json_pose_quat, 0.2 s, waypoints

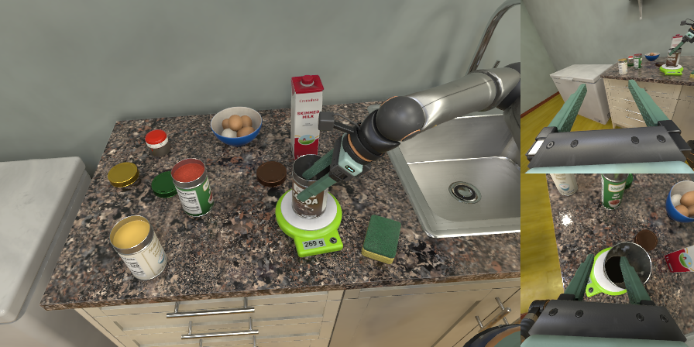R 428 -346 146, 59 -1 -81, -2 -100 0, 49. L 371 342 238, 72 -69 -7, -69 -72 -7, 80. Camera 381 101 648, 21 -66 -72, -97 -24 -6
{"right": {"position": [0.428, -0.346, 0.146], "rotation": [0.003, 0.950, -0.009, 0.312], "gripper": 0.049}, "left": {"position": [0.371, 0.342, 0.238], "rotation": [0.232, 0.670, -0.294, 0.641], "gripper": 0.080}}

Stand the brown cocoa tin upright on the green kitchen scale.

{"right": {"position": [0.412, -0.346, 0.171]}}
